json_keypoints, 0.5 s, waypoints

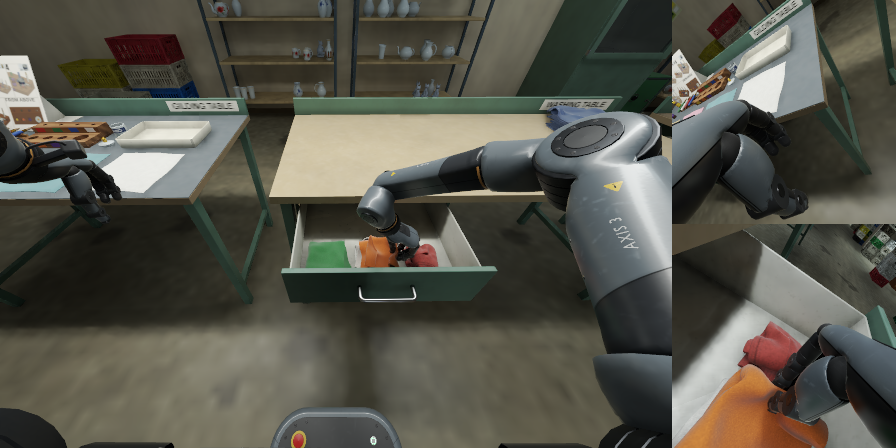R 563 -190 691, 9 4 -100, -7 -100 -4, 3, tips 17 33 125, 24 51 125, 6 53 125, -13 48 121. L 480 469 940, 0 1 -100, -90 -44 -1, 54, tips 17 -11 124, 27 -82 125, 6 -82 125, -16 -82 121. Base. Head 0 45. Camera 131 0 1236, 71 0 -71, 0 -100 0
{"right": {"points": [552.3, -194.7, 810.8, 563.5, -178.7, 691.8, 561.8, -201.6, 690.8], "thumb": [17.1, 32.6, 124.9], "index": [23.8, 51.3, 125.2], "middle": [5.6, 52.8, 125.5], "ring": [-12.7, 48.1, 120.8]}, "left": {"points": [479.6, 468.4, 1059.8, 446.7, 453.0, 939.5, 513.4, 485.7, 940.0], "thumb": [16.8, -11.0, 123.9], "index": [26.7, -81.9, 124.6], "middle": [5.6, -81.9, 124.5], "ring": [-15.7, -82.1, 120.7]}, "base": [0.0, 0.0, 0.000], "head": [0.002, 0.787]}

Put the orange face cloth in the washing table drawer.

{"right": {"points": [552.2, -195.3, 798.0, 563.4, -181.2, 679.0, 561.9, -201.1, 678.1], "thumb": [22.1, 74.6, 104.9], "index": [21.7, 27.2, 112.8], "middle": [5.6, 39.7, 118.8], "ring": [-12.2, 48.4, 120.5]}, "left": {"points": [479.4, 468.6, 1059.7, 446.7, 453.0, 939.4, 513.1, 486.3, 940.0], "thumb": [16.8, -11.1, 123.9], "index": [26.5, -81.8, 124.6], "middle": [5.6, -82.8, 124.8], "ring": [-15.4, -81.9, 121.4]}, "base": [-0.1, 0.0, 0.001]}
